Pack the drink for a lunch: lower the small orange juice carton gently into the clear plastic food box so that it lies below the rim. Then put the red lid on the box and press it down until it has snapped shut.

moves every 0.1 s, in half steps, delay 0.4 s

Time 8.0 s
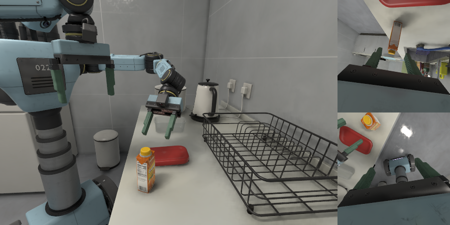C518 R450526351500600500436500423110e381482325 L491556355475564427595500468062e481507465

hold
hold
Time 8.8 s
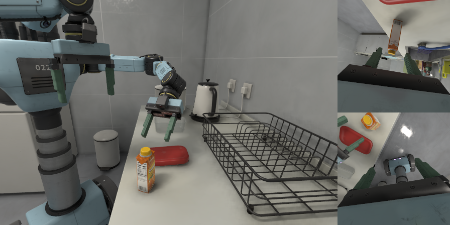C518 R450526351500600500436500423110e381482325 L491556354475563426595500468062e481508464

L488552466e489526462
L491540473
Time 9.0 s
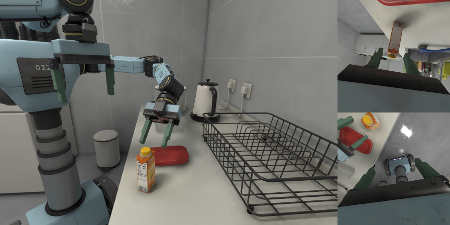C518 R450526351500600500436500423110e381482325 L489563350476563426595500469052e481512460

L494528480
L497514491
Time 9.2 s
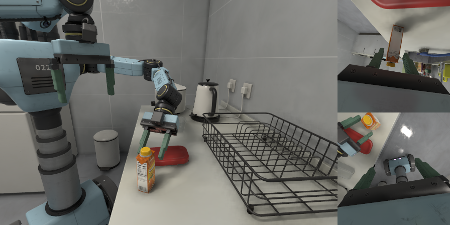C518 R450526351500600500436500423110e381482325 L488570346476563426595500469048e480516455

hold
hold
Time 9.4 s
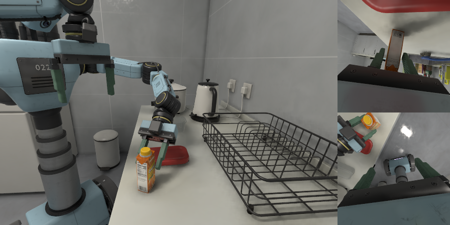C518 R450525351500600500436500423110e381482325 L487575343476563426595500469048e479518451

L500500500500498500495
hold
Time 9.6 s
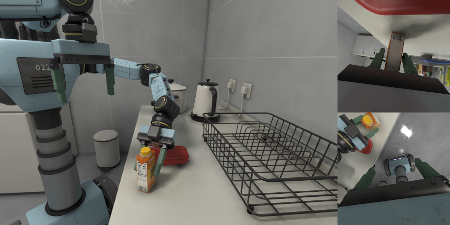C518 R450526351500600500436500423110e381482324 L486577341476563426595500469048e478520450

L500500500500500500500
hold
hold
